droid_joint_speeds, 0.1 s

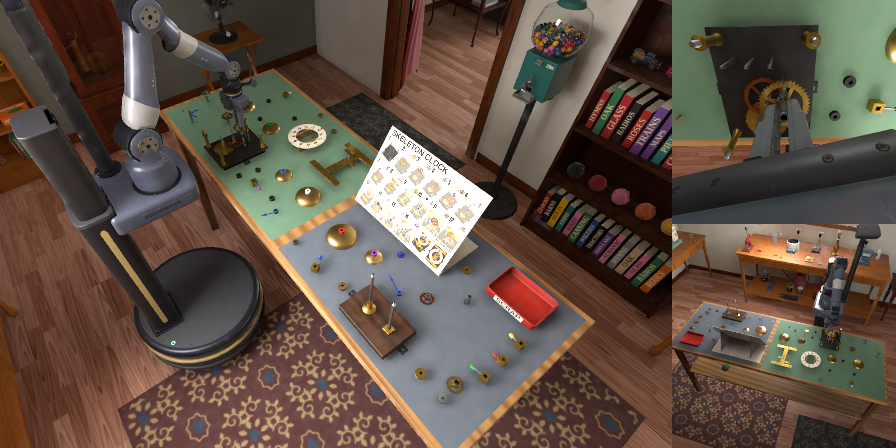R joints -11 29 104 1 48 -6, 428 90 154, -1 0 -100, 27 -96 0, 11. Torso joints 577. Base. Camera -62 -1179 1099, 38 52 -77, 80 -60 -1

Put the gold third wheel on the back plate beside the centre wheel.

[0.00, 0.12, 0.04, 0.00, -0.16, -0.01, 0.94, 0.000, 0.000, 0.000, 0.00]
